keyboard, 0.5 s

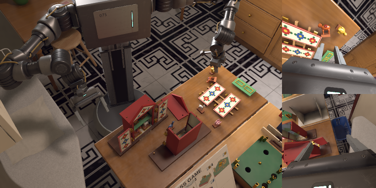R -217 973 573, 41 71 -58, -81 0 -58, 110. L 454 1189 1034, 24 97 3, 51 -15 85, 33. Base. Camera 1314, -1 82 58, 100 1 0

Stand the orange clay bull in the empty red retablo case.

L> a40 f55 w7 k14 q5 l10 z32
